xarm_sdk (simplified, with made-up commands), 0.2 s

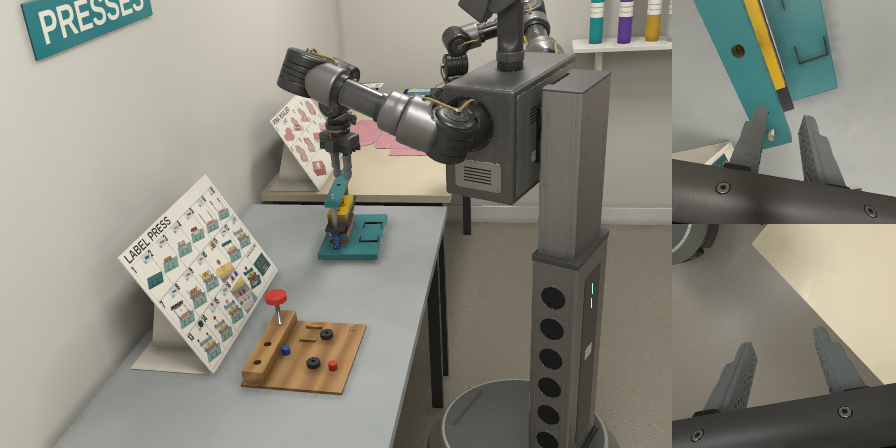R 461 -470 991, 0 0 -100, 99 -13 0, 52. L 507 103 1023, 1 0 -100, -100 6 -1, 29. Base. Camera -687 1573 1759, 58 -69 -43, -79 -61 -9
right.set_servo_cartesian([460.6, -469.9, 991.2, 179.9, 0.1, 82.4])
right.set_gripper_position(401)
left.set_servo_cartesian([506.6, 103.5, 1022.9, -179.6, -0.1, -93.5])
left.set_gripper_position(224)
base.move(0.0, 0.0, 0.0)

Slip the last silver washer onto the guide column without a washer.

right.set_servo_cartesian([460.7, -469.9, 991.2, 179.9, 0.2, 82.4])
left.set_servo_cartesian([468.0, 153.1, 1002.7, -180.1, 0.1, -93.8])
